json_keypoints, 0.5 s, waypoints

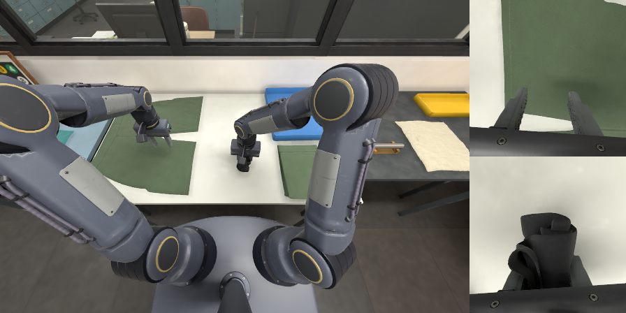R 414 -42 842, 0 0 -100, 11 99 0, 36. L 446 292 923, 0 0 -100, 1 100 0, 50. Base. Head 0 58. Camera 42 1 1473, 53 0 -85, 0 -100 0
{"right": {"points": [414.5, -41.5, 962.1, 411.3, -69.7, 842.2, 417.4, -14.3, 842.0]}, "left": {"points": [446.2, 291.7, 1042.7, 446.4, 327.0, 922.7, 446.0, 257.0, 922.6]}, "base": [0.0, 0.0, 0.000], "head": [-0.001, 1.011]}

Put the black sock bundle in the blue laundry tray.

{"right": {"points": [420.7, -52.4, 986.5, 417.2, -79.6, 866.5, 423.0, -24.9, 866.5]}, "left": {"points": [446.4, 291.9, 1042.6, 446.2, 327.0, 922.6, 446.2, 257.0, 922.6]}, "base": [0.0, 0.1, 0.000], "head": [-0.002, 1.011]}
